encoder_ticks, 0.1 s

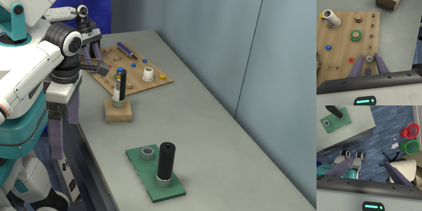R joints 141 63 -97 116 -50 113 -120, 300 -279 1152, 0 0 -100, 0 -100 0, 128. L joints 118 130 -115 76 -80 82 -88, 166 661 792, 37 -26 -89, -57 -82 0, 43. Torso joints 331. Base. Camera 557 -1138 1864, -4 83 -56, 99 12 10
3653,2759,948,3364,1478,3337,686,128,3391,3526,745,2914,1142,2978,1051,43,331,0,0,2048

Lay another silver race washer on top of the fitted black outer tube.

3653,2759,948,3364,1478,3337,686,128,3394,3524,739,2909,1142,2974,1048,43,331,0,0,2048
